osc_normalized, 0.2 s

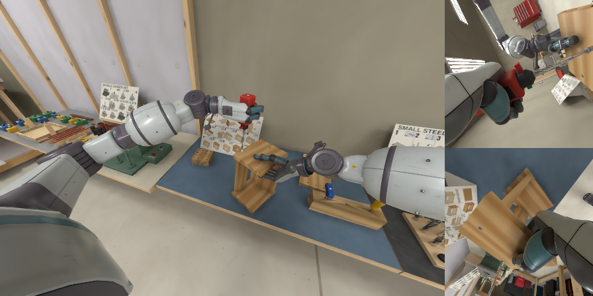R 667 178 1037, 2 100 1, 2 1 -100, 11, tips 21 39 153, 29 71 155, 5 71 154. L 740 218 1229, 86 -50 -6, 49 86 -13, 0, tips 13 -57 140, 27 -38 131, 8 -44 97. Base. Head 33 36. Camera 192 47 1451, 68 44 -59, 54 -84 0

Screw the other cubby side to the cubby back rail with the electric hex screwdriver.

[0.000, 0.000, 0.000, 0.000, 0.000, 0.000, 0.99, 0.000, 0.000, 0.000, 0.000, 0.000, 0.000, 0.000, 0.000, 0.000, 0.001, 0.001, -0.002, 0.000, 0.000, 0.000, 1.00, 0.000, 0.000, 0.000, 0.000, 0.000, 0.000, 0.000, 0.000, 0.000, 0.000, 0.000, 0.000, 0.000, 0.000]
